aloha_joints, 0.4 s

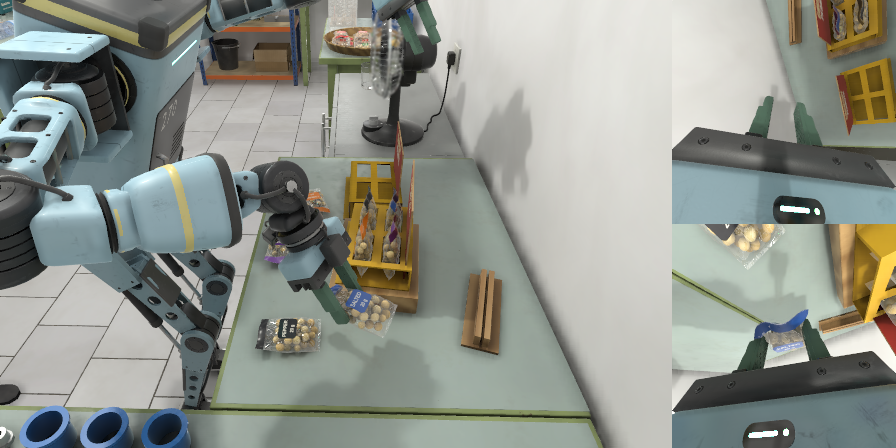R joints 108 83 -97 118 57 -67 -111, 482 -465 111, 47 -20 -86, 42 91 2, 46. L joints 125 5 -74 63 85 -76 -69, 626 -66 384, 43 -42 -80, -63 49 -60, 30. Torso joints 452. Base. Camera 474 -924 605, -2 80 -60, 100 2 -1
[2.186, 0.092, -1.290, 1.097, 1.482, -1.329, -1.202, 0.28, 1.885, 1.441, -1.687, 2.061, 0.991, -1.170, -1.941, 0.41, 0.452, 0.000, 0.000, 0.000]

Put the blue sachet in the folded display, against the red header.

[2.183, 0.092, -1.291, 1.097, 1.481, -1.328, -1.202, 0.28, 2.054, 1.205, -1.625, 2.010, 1.411, -1.642, -1.299, 0.41, 0.453, 0.000, 0.000, 0.000]
